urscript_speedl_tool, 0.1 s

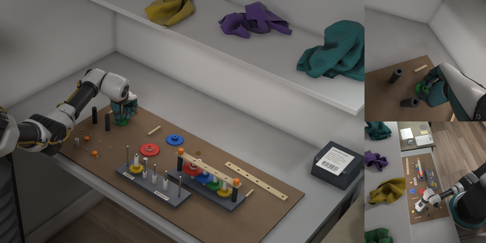R -151 1235 1667, 0 100 0, 15 0 99, 15, tips 16 32 123, 21 61 125, 3 62 125, -13 56 122, -28 58 109. Base. Camera 1263, 3 60 80, 100 -5 0

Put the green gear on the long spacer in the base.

speedl(in_tool([0.000, 0.000, 0.000, 0.00, 0.00, 0.00]), a=5)
rq_move(254)
set_thumb([0.000, 0.000, 0.000])
set_index([0.000, 0.000, 0.000])
set_middle([0.000, 0.000, 0.000])
set_ring([0.000, 0.000, 0.000])
set_little([0.000, 0.000, 0.000])
set_base([0.000, 0.000, 0.00])
